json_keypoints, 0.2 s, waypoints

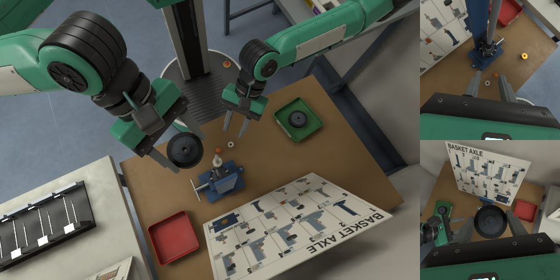R 638 -155 427, 46 28 -84, 54 -84 1, 65. L 562 -24 205, 37 -40 -84, -73 -68 0, 36. Base. Camera 757 -125 812, -30 4 -95, 34 94 -7
{"right": {"points": [583.2, -188.9, 528.3, 615.5, -119.2, 426.8, 661.0, -190.6, 427.6]}, "left": {"points": [517.8, 24.2, 305.6, 541.5, -43.3, 205.2, 582.9, -5.0, 205.1]}, "base": [0.0, 0.0, 0.000]}

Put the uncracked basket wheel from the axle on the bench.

{"right": {"points": [566.5, -233.3, 506.0, 604.5, -169.2, 404.9, 641.8, -233.4, 405.5]}, "left": {"points": [526.5, 24.7, 358.9, 547.7, -43.4, 258.3, 590.5, -6.6, 258.4]}, "base": [0.1, 0.8, 0.000]}
